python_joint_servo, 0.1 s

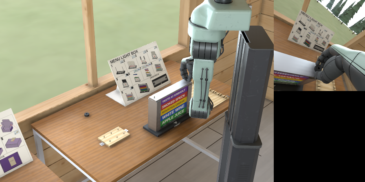R joints 99 13 114 20 -95 -27, 85 -522 246, 0 0 -100, 44 -90 0, 21, tips 18 37 148, 30 77 150, 8 77 149, -13 51 67. Torso joints 822. Base. Camera 301 1439 1344, 3 -85 -52, -100 -3 -1
arm.servo_j([1.726, 0.231, 1.988, 0.353, -1.660, -0.474])
arm.gripper.move(0.021)
arm.move_thumb(0.018, 0.037, 0.148)
arm.move_index(0.030, 0.077, 0.150)
arm.move_middle(0.008, 0.077, 0.149)
arm.move_ring(-0.013, 0.051, 0.067)
torso.move(0.822)
base.move(0.000, 0.000, 0.000)

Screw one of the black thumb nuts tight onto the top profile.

arm.servo_j([1.634, 0.178, 2.054, 0.099, -1.590, -0.137])
arm.gripper.move(0.006)
arm.move_thumb(0.020, 0.049, 0.145)
arm.move_index(0.029, 0.071, 0.148)
arm.move_middle(0.008, 0.071, 0.147)
